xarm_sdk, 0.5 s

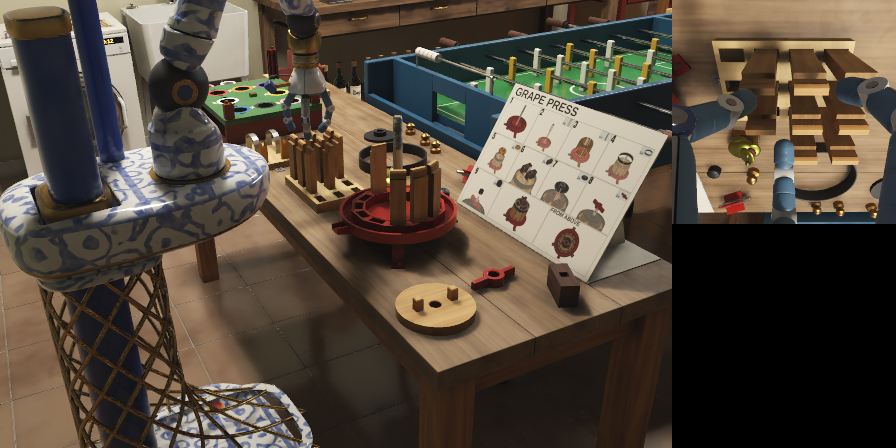R 391 133 172, 0 1 -100, 54 84 0, 60, tips 0 -32 146, 44 26 146, -26 15 147. Base. Camera -290 -1293 707, 41 79 -45, 88 -48 -4
arm.set_servo_cartesian([391.3, 133.1, 172.0, 179.9, -0.4, 147.2])
arm.set_gripper_position(357)
arm.move_thumb(0.0, -32.1, 146.5)
arm.move_index(44.1, 25.5, 146.3)
arm.move_middle(-26.4, 15.3, 146.7)
base.move(0.0, 0.0, 0.0)

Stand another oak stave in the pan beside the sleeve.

arm.set_servo_cartesian([390.6, 134.0, 172.2, 179.9, -0.3, 147.2])
arm.set_gripper_position(358)
arm.move_thumb(0.0, -31.4, 146.4)
arm.move_index(44.7, 25.9, 146.3)
arm.move_middle(-26.2, 15.0, 146.6)
base.move(26.0, -28.0, 0.0)
